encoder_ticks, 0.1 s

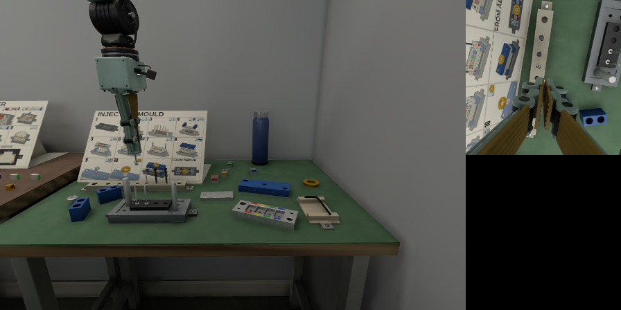R joints 16 42 107 0 30 75, 757 -209 926, 1 -1 -100, -100 1 -1, 1. Torso joints 167. Base. Camera 97 -494 1089, 96 -1 -28, -1 -100 -1
2230,2530,3261,2046,2391,2901,1,167,0,0,2048

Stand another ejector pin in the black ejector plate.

2255,2492,3284,2046,2416,2877,0,167,0,0,2048
